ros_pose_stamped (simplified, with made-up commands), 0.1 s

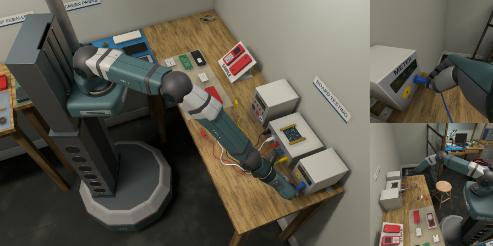R 781 -339 845, 63 24 -74, 35 -94 0, 0, tips 14 38 124, 17 54 126, 7 45 63. Base. Camera 396 -762 1908, -2 56 -83, 100 0 -2
pose: {position: {x: 0.7805, y: -0.3391, z: 0.8451}, orientation: {x: -0.918, y: -0.166, z: -0.354, w: 0.066}}
gripper: {position: 0.0000}
thumb: {thumb_x: 0.0137, thumb_y: 0.0385, thumb_z: 0.1240}
index: {index_x: 0.0175, index_y: 0.0542, index_z: 0.1258}
middle: {middle_x: 0.0066, middle_y: 0.0453, middle_z: 0.0632}
base: {forward: 0.0000, left: 0.0000, turn_left: 0.000}

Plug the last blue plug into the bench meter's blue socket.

pose: {position: {x: 0.7856, y: -0.3351, z: 0.8482}, orientation: {x: -0.916, y: -0.170, z: -0.357, w: 0.065}}
thumb: {thumb_x: 0.0167, thumb_y: 0.0511, thumb_z: 0.1193}
index: {index_x: 0.0193, index_y: 0.0393, index_z: 0.1197}
middle: {middle_x: 0.0066, middle_y: 0.0445, middle_z: 0.0639}
